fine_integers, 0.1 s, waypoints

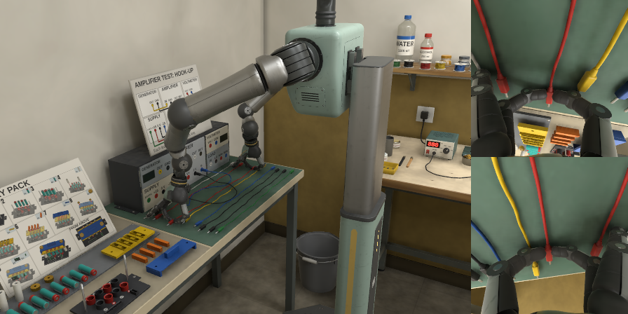R 478 -304 2, 7 -25 -97, 99 -6 8, 6, tips 0 -14 128, 23 95 136, 0 10 130, -23 95 135. L 519 287 2, 10 24 -97, -100 0 -10, 6, tips 0 13 128, 23 -94 136, 0 -11 130, -23 -96 135. Base. Camera -407 1434 815, 46 -81 -36, -88 -48 -3
47765,-30379,164,21248,19846,-1765,622,0,-1417,12811,2303,9515,13556,0,975,13003,-2303,9479,13547,51942,28722,157,-20558,20372,1526,622,0,1317,12800,2303,-9440,13611,0,-1076,13042,-2303,-9555,13529,0,0,0

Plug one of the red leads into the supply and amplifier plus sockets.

47690,-30426,104,21209,19804,-1892,0,0,-951,12580,2303,8869,14001,0,278,12617,-2303,8381,14216,51849,28732,-44,-20630,20422,1667,0,0,889,12659,2303,-8842,14012,0,-295,12623,-2303,-8994,13985,65,-1,-3
